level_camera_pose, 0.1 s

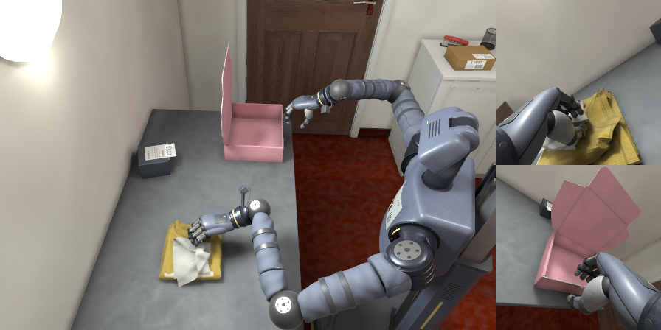R 193 914 1156, -16 99 6, -91 -17 37, 39, tips 15 20 124, 21 74 125, 4 74 125, -13 75 122, -28 76 109. L -148 1034 718, -51 86 -9, 84 52 15, 18, tips 15 -32 123, 21 -64 125, 4 -66 125, -13 -63 122, -28 -65 109. Base. Camera 1879, 1 70 71, 100 -1 0
R548728539484599506409483537039t500500500i500500500m500500500r500500500l500500500 L463759429449586491584552515018t500500500i500500500m500500500r500500500l500500500 B500500500

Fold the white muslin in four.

Ri500499500m500499500 L463759430449586491584552515014t500500501i500504500m500504500r500506500l500505500
